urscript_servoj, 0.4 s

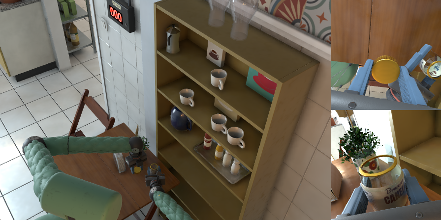R joints 54 -11 -104 63 -51 -25 -63, 680 531 872, 50 85 -18, 86 -50 1, 51. L joints 3 71 -20 117 66 -85 116, 561 525 961, -1 -1 -100, 100 -9 -1, 43. Torso joints 875. Camera -52 -541 2543, 45 59 -68, 80 -60 1
servoj([0.9352, -0.1846, -1.8159, 1.0983, -0.8978, -0.4430, -1.1079]) # right
rq_move(137) # right
servoj([0.0515, 1.2372, -0.3415, 2.0354, 1.1441, -1.4795, 2.0309]) # left
rq_move(156) # left
set_torso([0.875])

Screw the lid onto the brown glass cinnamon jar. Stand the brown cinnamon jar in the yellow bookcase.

servoj([0.9361, -0.1829, -1.8165, 1.1023, -0.8954, -0.4450, -1.1106]) # right
rq_move(160) # right
servoj([0.2519, 1.0634, -0.4006, 1.8846, 1.0642, -1.6196, 2.1427]) # left
rq_move(179) # left
